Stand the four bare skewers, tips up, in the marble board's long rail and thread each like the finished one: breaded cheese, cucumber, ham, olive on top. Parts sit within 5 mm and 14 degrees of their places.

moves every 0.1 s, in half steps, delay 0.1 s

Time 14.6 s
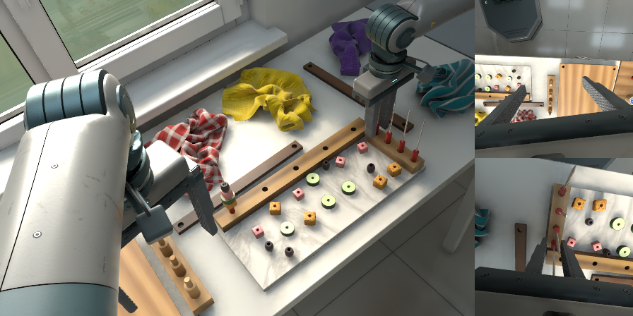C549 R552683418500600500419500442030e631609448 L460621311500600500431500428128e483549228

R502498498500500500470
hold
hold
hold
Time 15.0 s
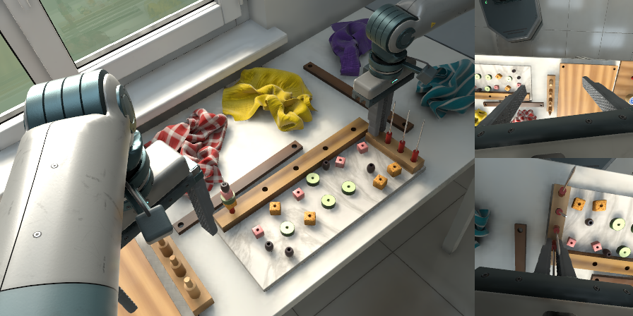C549 R552683417500600500419500442010e631609448 L460621311500600500431500428128e483549228

hold
R500488500
R500476500
R502460498
R499452496e495470495
R476456485
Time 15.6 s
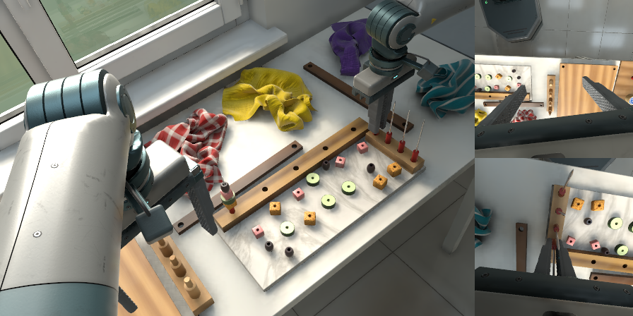C549 R552680418500600500419500442010e631608447 L460621311500600500431500428128e483549228

R445468471
R413482454
R391492443
R379496436e364492464
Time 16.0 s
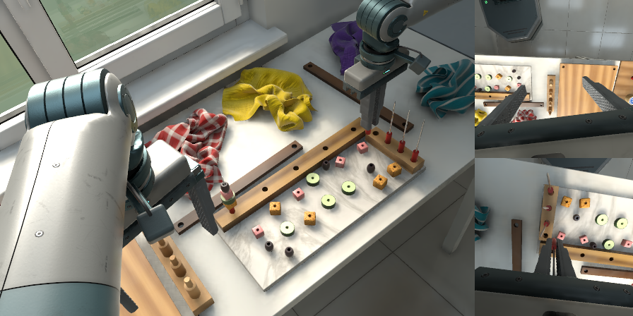C549 R544674414500600500419500442010e623604446 L461621311500600500431500428128e483549228

R374498433e363494455
R374500433e366494448
R374502433
R374502435
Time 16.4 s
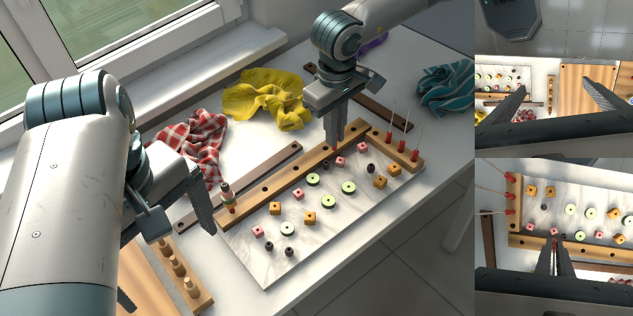C549 R521674402501600500419501442010e595602436 L460621310500600500431500428128e483549228

R374502435
R375502435 L504498501
R381502438
R398502446
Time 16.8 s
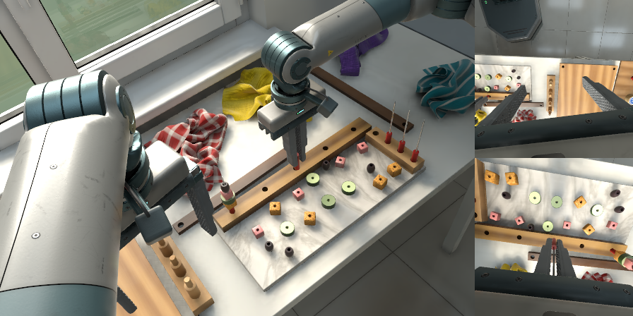C549 R502674392501600500419501442010e579603427 L460621310500600500431500428128e483549228

R423502459
R453504476
R479506489
hold
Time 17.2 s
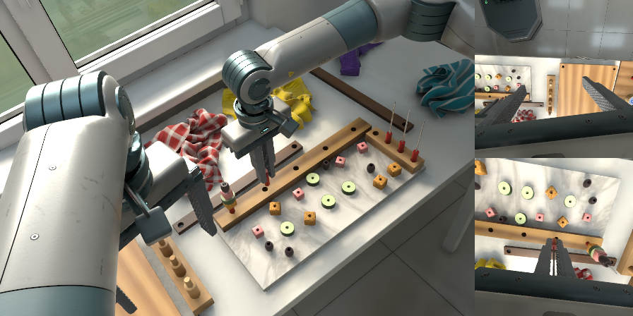C549 R487675384501600500419501442010e566605417 L460621310500600500431500428128e483549228

R502502500
hold
hold
hold
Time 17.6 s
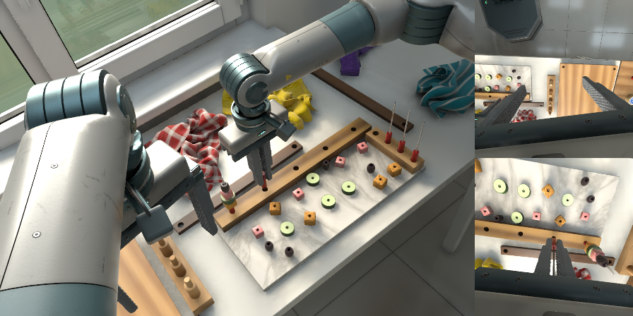C549 R486676384500600500419500442010e566605416 L460621311500600500431500428128e483549228

hold
R504498501
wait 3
R504504501
R504510501498500500500
R504516501
R502518500
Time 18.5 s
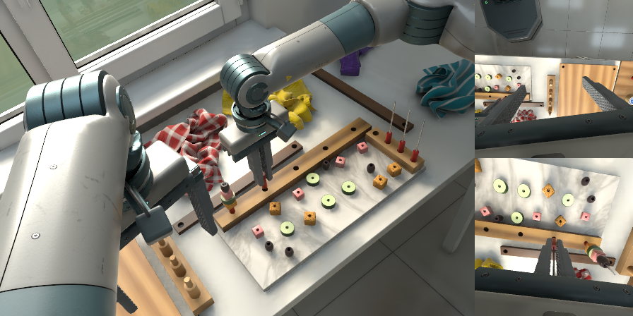C549 R487677384500600500419500442010e566607417 L460621310500600500431500428128e483549228

R502522500
R502526500
R504526501
R504522501
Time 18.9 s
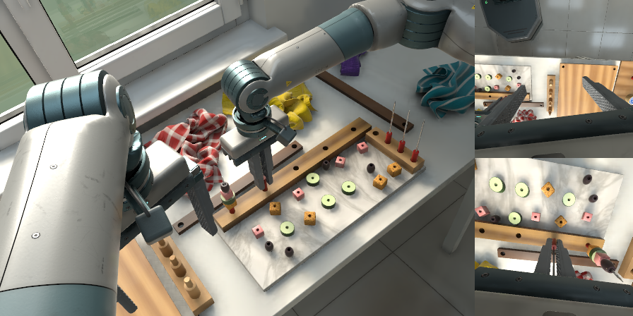C549 R486680384500600499419500442010e565608417 L460621310500600500431500428128e483549228

R504514501
R502506500500500500519
hold
hold
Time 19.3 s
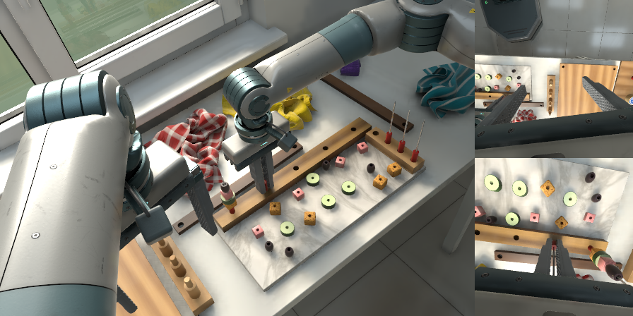C549 R487684384500600499419500442022e565610417 L460621310500600500431500428128e483549228

hold
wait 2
R510494489
R519488480
R539482477
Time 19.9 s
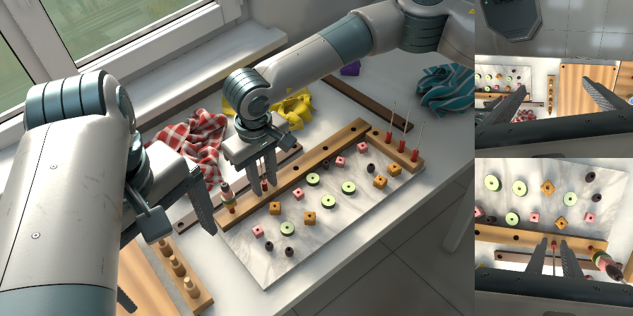C549 R487684383500600499419500442029e566610417 L460621311500600500431500428128e483549228

R559478482e529476524
R584480503
R603486528
R616490552
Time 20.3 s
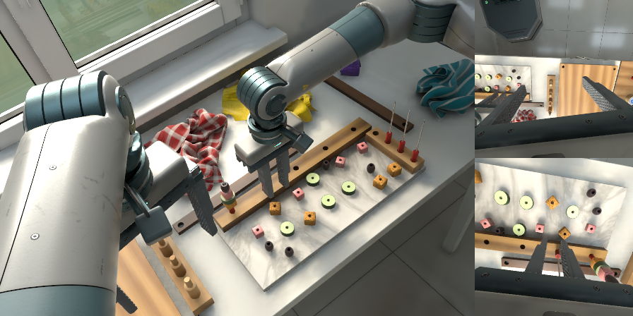C549 R495681381500600500419500442029e570607421 L460621310500600500431500428128e483549228

R621492562
R620494568500500498500
R618494570
R618494572
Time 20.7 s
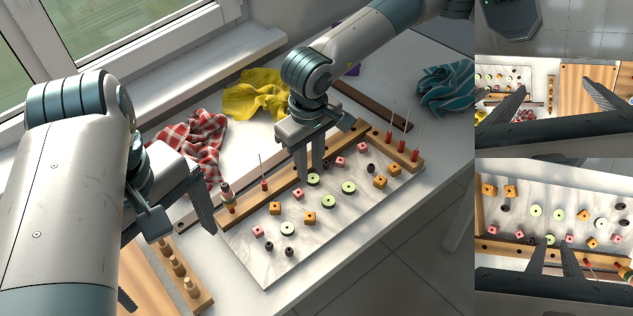C549 R514680390499600500419499442029e587605433 L461621311500600500431500428128e483549228

R617494574e620498550
R617496574e625498545
R615496574
R610498571
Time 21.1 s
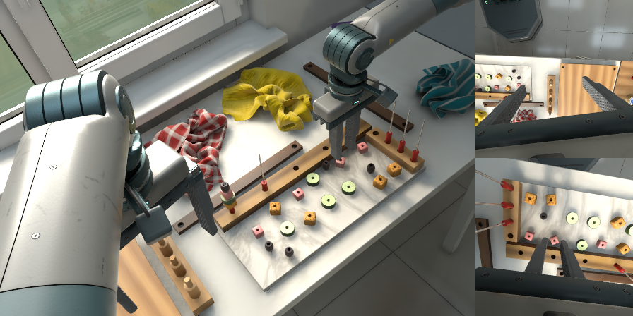C549 R533679403500600500419500442029e608605442 L460621311500600500431500428128e483549228

R598498566
R576498552
R554498535
R530498520
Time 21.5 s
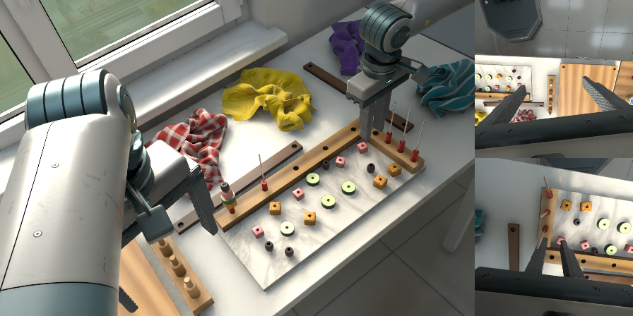C549 R549679414500600500419500442029e628606447 L461621311500600500431500428128e483549228

R515498508
hold
hold
hold
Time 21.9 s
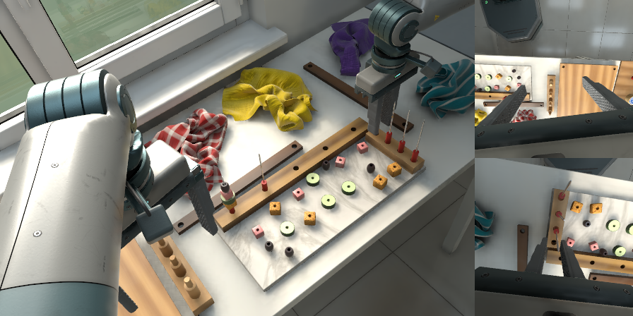C549 R553679416500600500419500442029e632607447 L461621311500600500431500428128e483549228

hold
hold
R500500498
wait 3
R508506487
R515512476
R522518469e504502501
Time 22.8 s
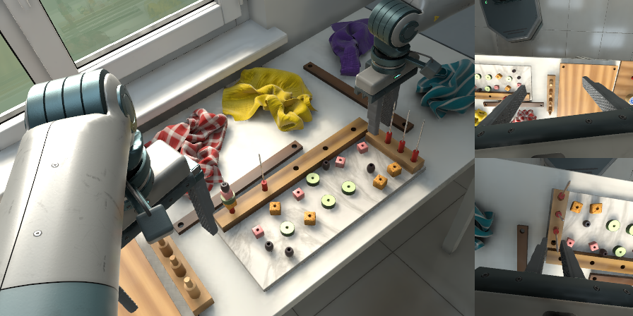C549 R553679416500600500419500442029e632607447 L461621311500600500431500428128e483549228

R524518469502500502500
R520512474
R513508481
R507504491
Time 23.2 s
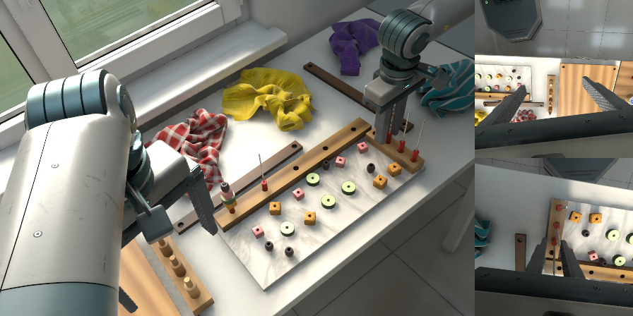C549 R556682411500600501419500442029e633607448 L461621311500600500431500428128e483549228

hold
hold
R502498500500500500470
hold
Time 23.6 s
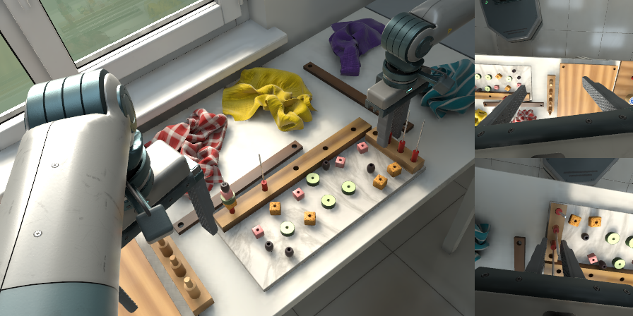C549 R557683410500600501419500442029e633608448 L461621311500600500431500428128e483549228

hold
hold
R502496498
R502488498
R502476498
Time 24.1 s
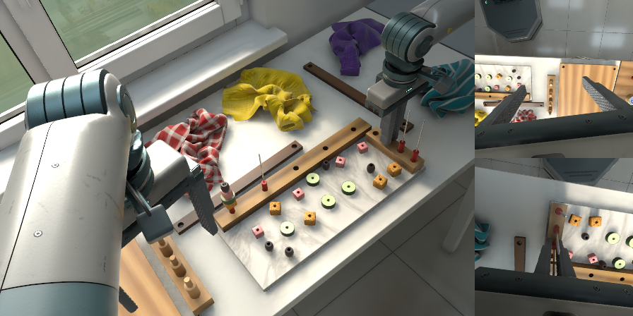C549 R557683410500600501419500442010e633607448 L461621311500600500431500428128e483549228

R502460498
R496452497
R475456493
R450468485
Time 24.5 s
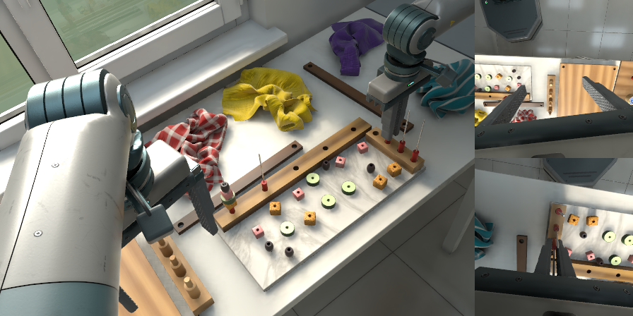C549 R557678410499600501419500442010e633605447 L461621311500600500431500428128e483549228

R418484479
R395492472e390490479
R381496468e377492471
R377498468e375494465
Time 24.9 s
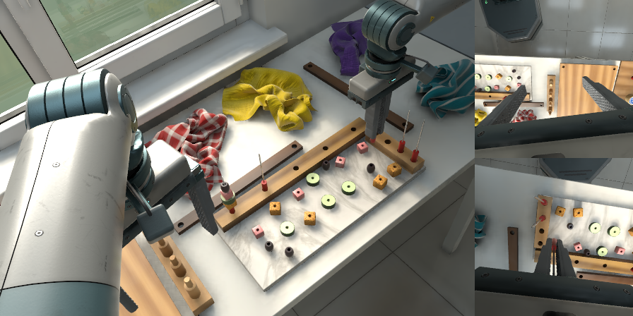C549 R545674407500600500419500442010e621603445 L461621311500600500431500428128e483549228

R375500467500500502500e380502462
R377502468e383504456
R379504468
R385504471
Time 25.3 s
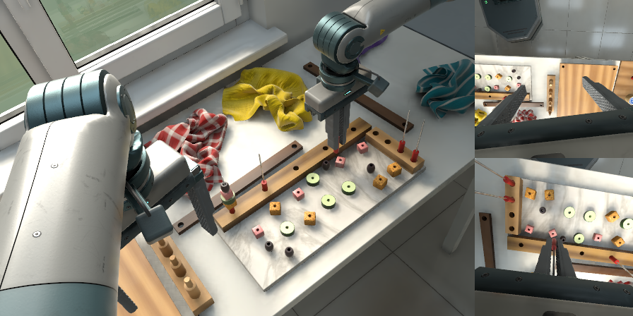C549 R525674402501600500419501442010e601602439 L460621311500600500431500428128e483549228

R402504475
R426502480
R455504488
R480506495
